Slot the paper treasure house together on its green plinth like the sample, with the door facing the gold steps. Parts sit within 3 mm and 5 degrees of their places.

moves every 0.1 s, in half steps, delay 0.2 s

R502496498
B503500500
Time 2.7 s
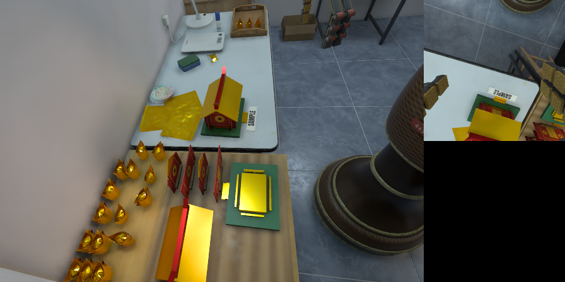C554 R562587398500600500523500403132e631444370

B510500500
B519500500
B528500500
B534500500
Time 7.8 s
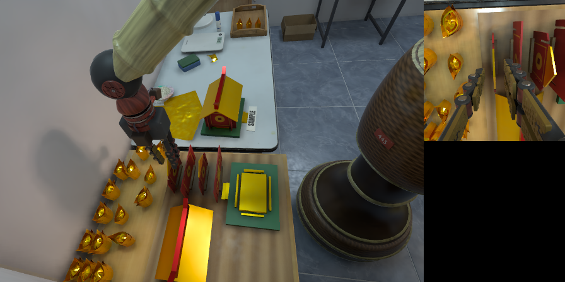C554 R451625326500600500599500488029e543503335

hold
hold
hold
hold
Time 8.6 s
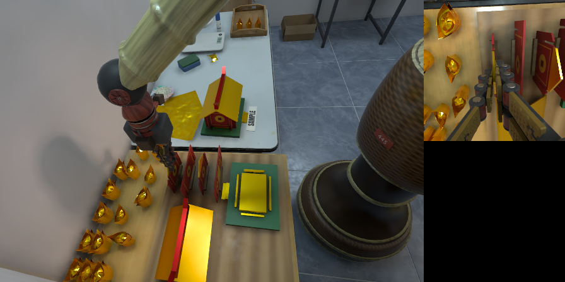C554 R451626326500600500599500488002e543503335

R511396495500524500500
R524382489500544498500
R541388481500560498500
R558414469500566498500
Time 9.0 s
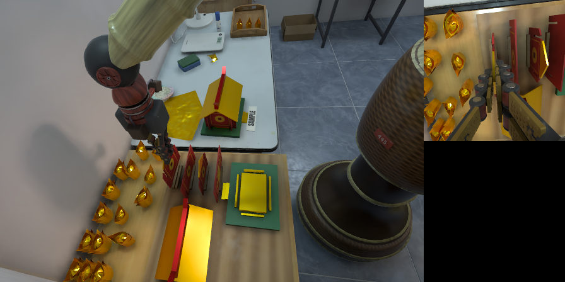C554 R453607325499600500596501471002e549490335

R576444457500564498500
R593474447500568498500
R604492440500572498500
R614506437498576498500
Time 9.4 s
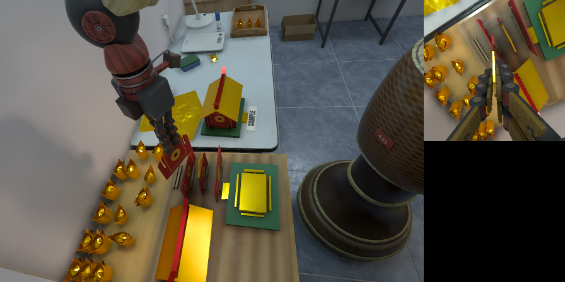C554 R465595318499600500576501435002e560474332

R614512437498576498500
R610522441498576498500
R605534444498574498500
R590554452498566498500
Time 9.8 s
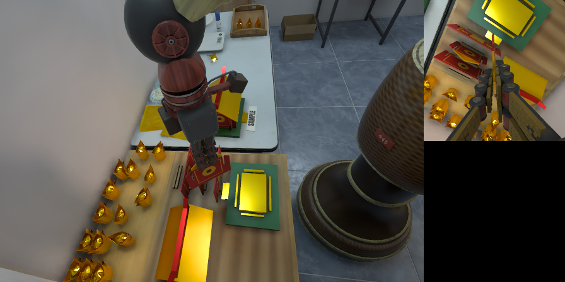C554 R488597304499600500531501405002e573465326

R573568462498552498500
R545574479498532498500
R521568490498516500500
R506550499
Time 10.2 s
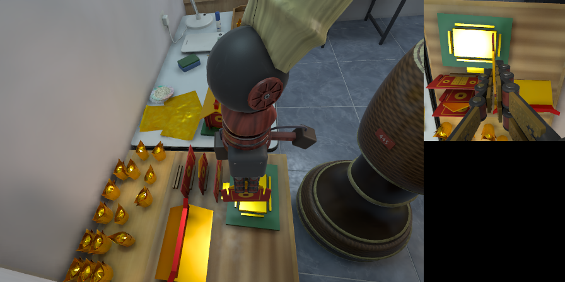C554 R505610294500600500489500401002e575467320

R502530502
R502510504
hold
hold
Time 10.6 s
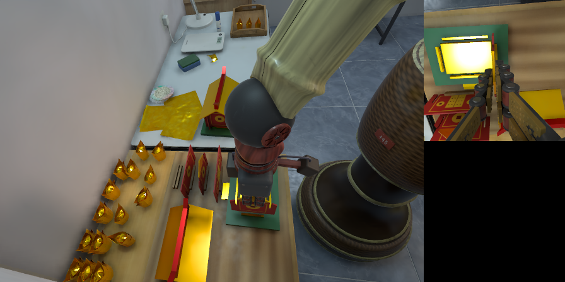C554 R506620293500600500484500401002e572471318

hold
hold
hold
R504504502
R505512505498498500500
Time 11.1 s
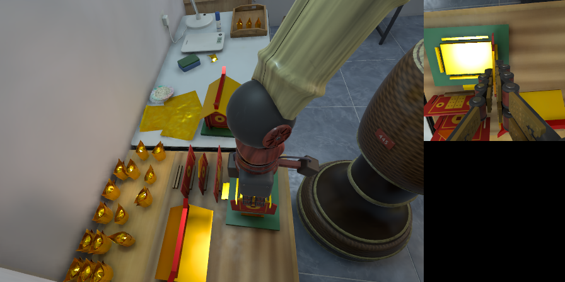C554 R506620294500600500485500401002e572471318

R503516504
R502512504498500502500
R502506502498504502500
R502502502498506500510
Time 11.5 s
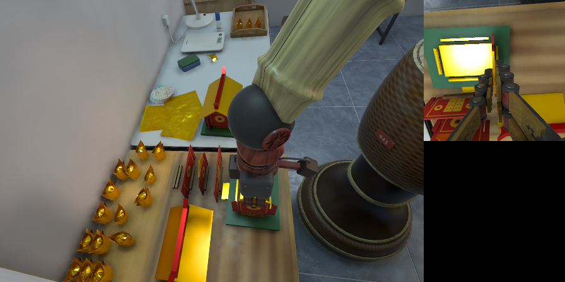C554 R507623294500600499485499401002e570473318

R502500502500506500506
hold
hold
hold
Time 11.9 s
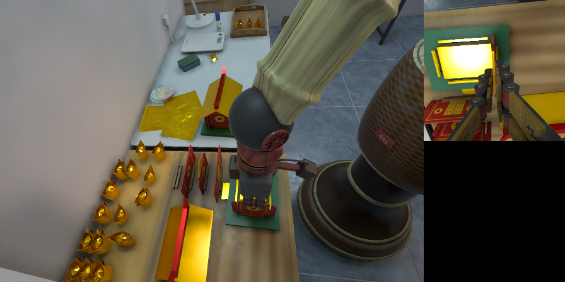C554 R507624294499600499482498402011e570473318

hold
R502494502500500500497
hold
hold
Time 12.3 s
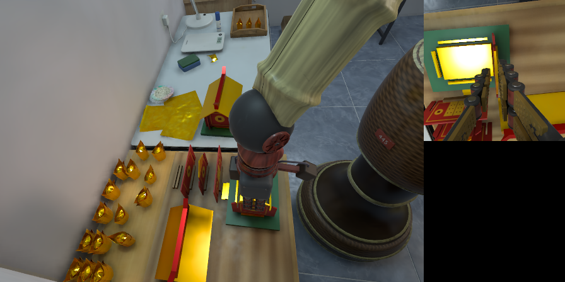C554 R507624294499600499482498402011e570473318

hold
hold
hold
hold
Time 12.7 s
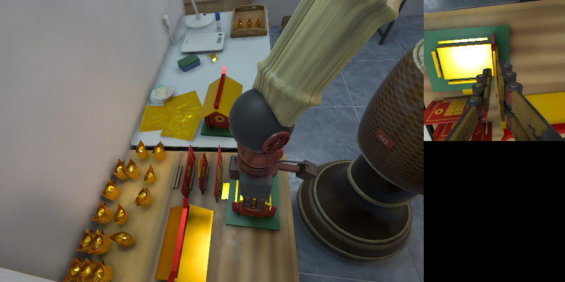C554 R507624294500600499482499402008e570473318

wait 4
R502496502498500500522
R502494502
R502492502500500500500
R502488502
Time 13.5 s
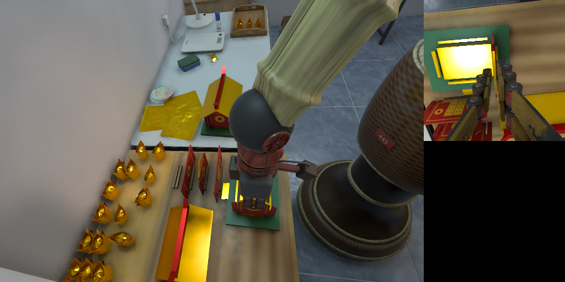C554 R507624294500600498482498402008e570473318

R502478502
R500460502
R500432504500504500500
R495410507500512500500
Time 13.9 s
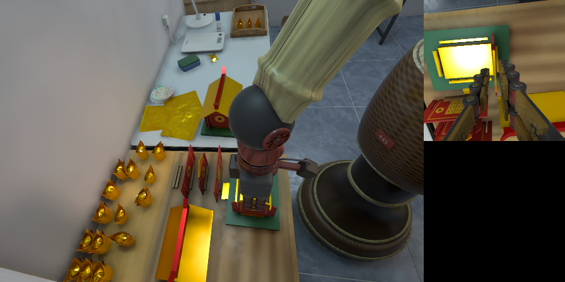C554 R507621294500600498482498402023e572470319

R482408520500534500500
R466422534500556498500
R448444546500568498500
R437466555500574498500
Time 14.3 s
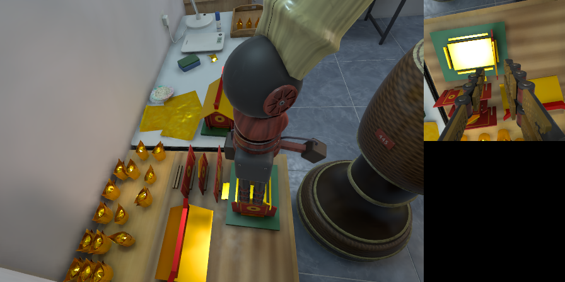C554 R504604296499600498466498406030e578462324

R433482558502576498500
R432492560502574498500
R432502560502574500500
R437512559502574500500
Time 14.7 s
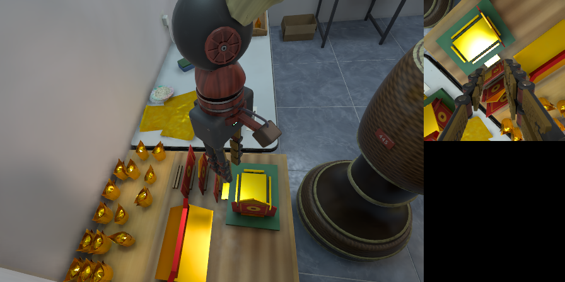C554 R491598307500600499423500437030e571465329

R441528553500574500500
R448544548500572502500
R463558536502560502500
R479558522502542502500
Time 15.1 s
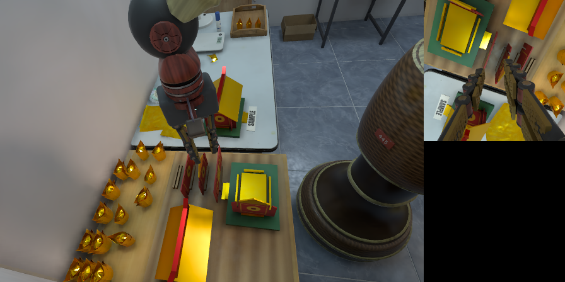C554 R478602319501600500401501485030e562474334

R491546509500524502500
R500528504
R502510500
R504502500
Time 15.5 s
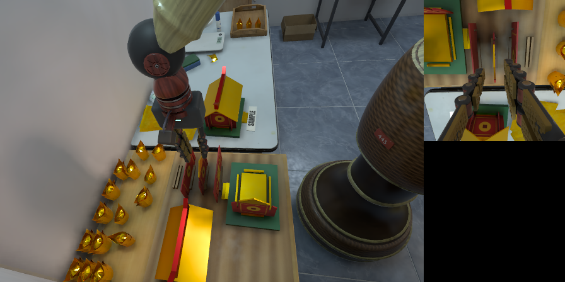C554 R473614323501600500401501513030e557481334

hold
hold
R502518500502500500500
R502538500
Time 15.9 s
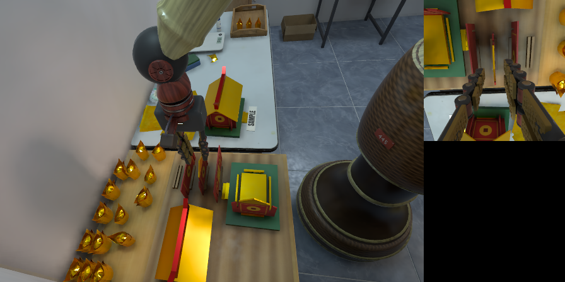C554 R473615323500600500401500512030e557481334

R502550500
R500544502500500502470
R504532502
R504516502
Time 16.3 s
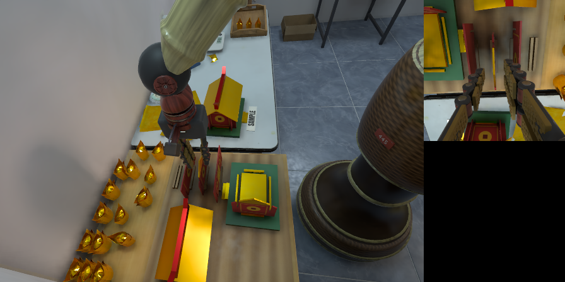C554 R473623323500600501401500512030e553487333

hold
R504500502
hold
hold
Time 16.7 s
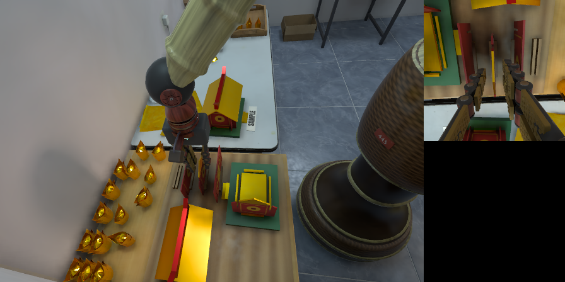C554 R473627323500600501401500512019e553488333

hold
hold
R502480500
R502460500
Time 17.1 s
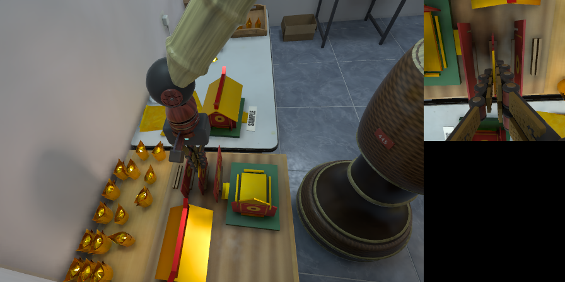C554 R473627323500600501401500512002e553488333

R502426500500496500500
R506404501500488500500
R516398502500466500500
R530412502500444498500
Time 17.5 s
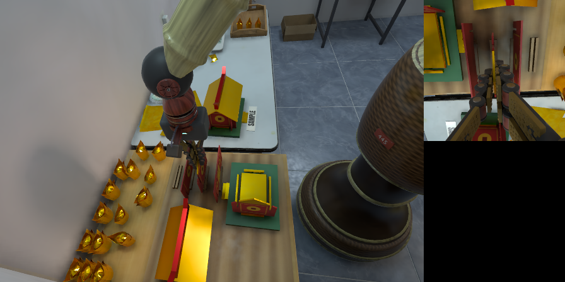C554 R473617323499600501401499510002e558480334

R548438502500432498500
R564464502500428498500
R578488503500426498500
R584500502500424498500
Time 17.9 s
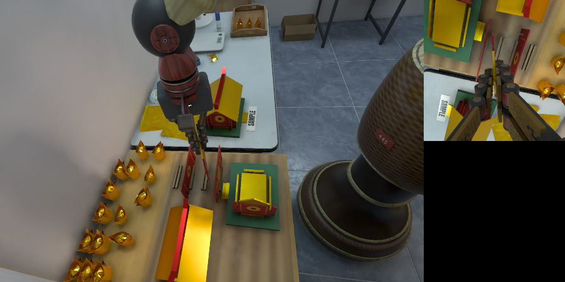C554 R481602323499600501404499471002e567468335

R584512502500424498500
R580522502500424498500
R572536503500424498500
R564548504500428498500
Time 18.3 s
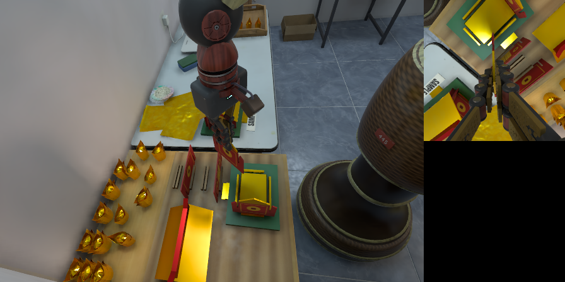C554 R500604323499600500439500421002e576462335

R548558504500438500500
R530558502498452500500
R516546502500472500500
R506528503500490500500
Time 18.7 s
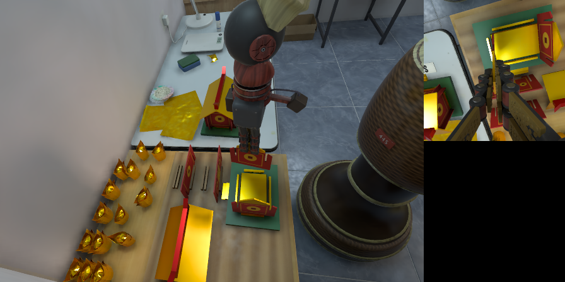C554 R509614323500600500477500403002e575464334

R504512502
hold
hold
hold
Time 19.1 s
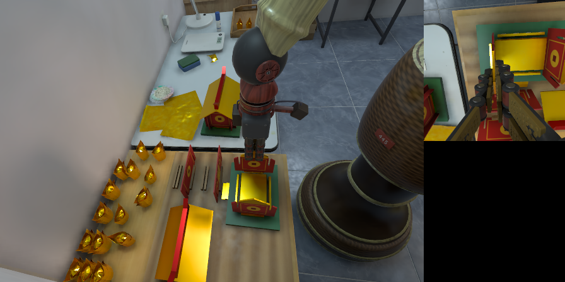C554 R511620323500600500485500401002e574467334

R502504502500498500500
R502512502
R504516502500498502500
R502514502
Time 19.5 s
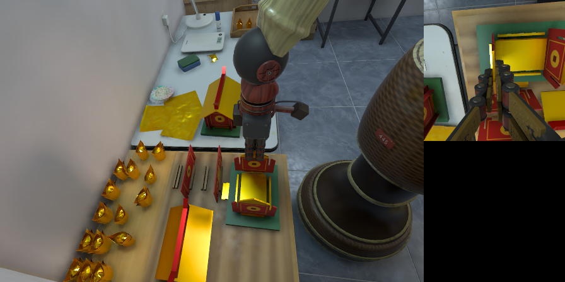C554 R511621323500600500485500401002e573467334

R504508502500504500500
R502502502500508500510
R500498500500506500506
hold
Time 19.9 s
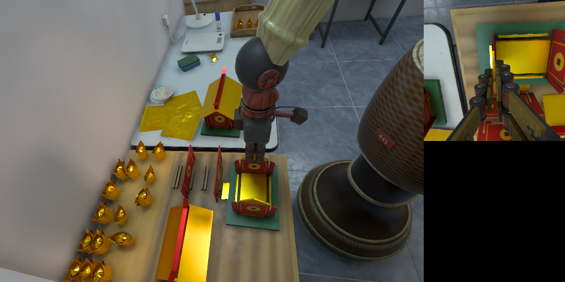C554 R511624323500600500484500401002e572469333

hold
R502498502
hold
R502496502500500500496
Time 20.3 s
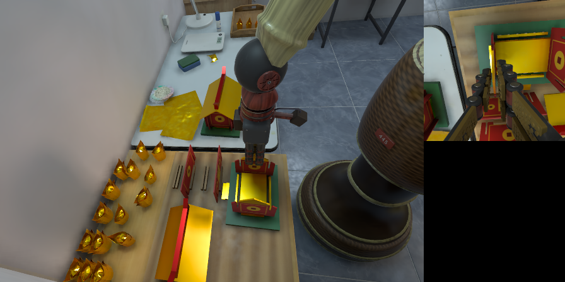C554 R511624323500600501482500402014e572469333

R502496502
hold
hold
hold
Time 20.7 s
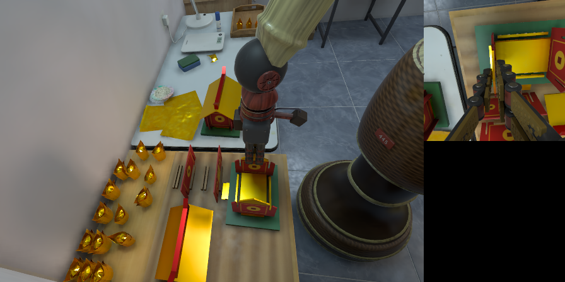C554 R511624323500600501482501402006e572469333

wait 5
R502496502500500502524
R502494502
R502492500
R502488500
R502476502
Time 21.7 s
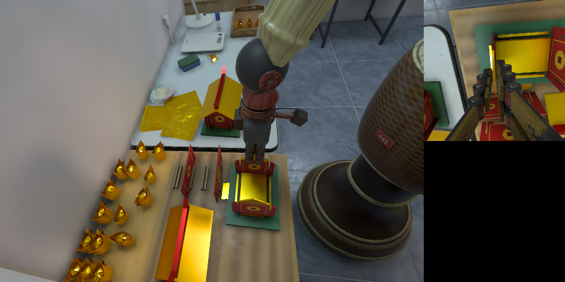C554 R511623323499600501482500402006e572468333

R500460502498504500500
R498438502498524500500
R494424499500546498500
R480426498500560498500
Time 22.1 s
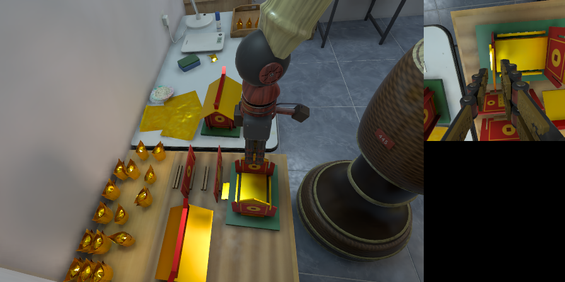C554 R511618323499600500480500402028e576464334

R464442494500568500500
R449468492498574500500
R437492488498574498500
R431510490500576498500
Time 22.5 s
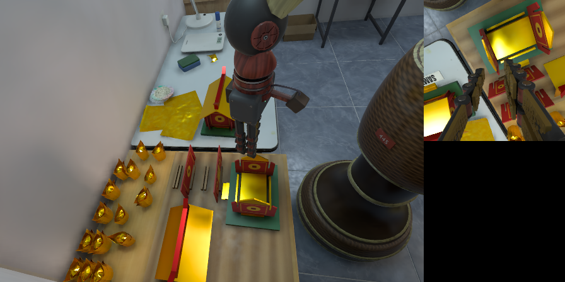C554 R505605322499600500439500421030e578461335

R433522490500576500500
R443534491500576502500
R455544493500576502500
R468554494500568502500
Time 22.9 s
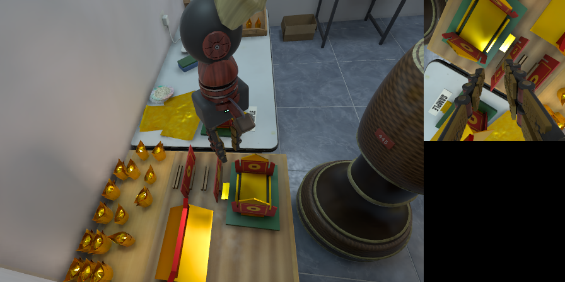C554 R489609320501600500404501471030e567470333

R480558498500556502500
R492548499500536502500
R498530502500516502500
R502510502
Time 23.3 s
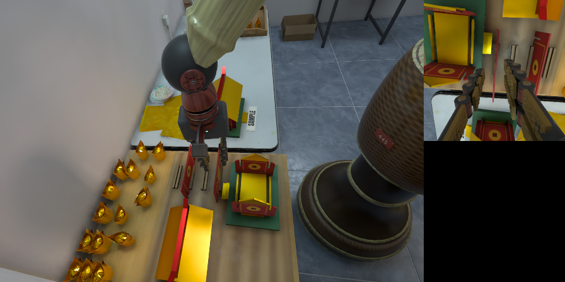C554 R484620319501600500400501509030e560479331

R504502502
hold
hold
R502514502500500502500
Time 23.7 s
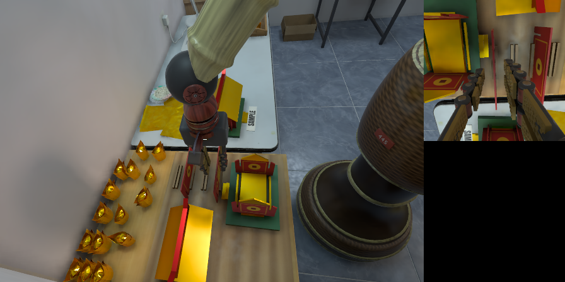C554 R484623319500600500401500513030e559480331

R502532502
R504542502
R500536500500500502470
R502526500
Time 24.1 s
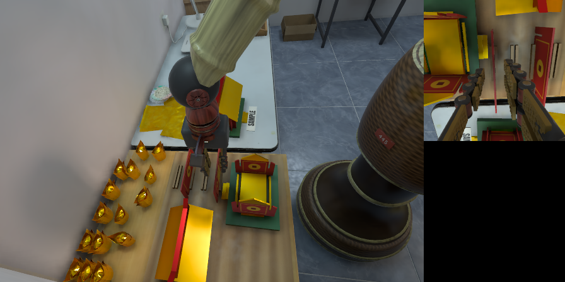C554 R484629319500600500401500513030e557484331

R502512502
R502502502500500500500
hold
hold
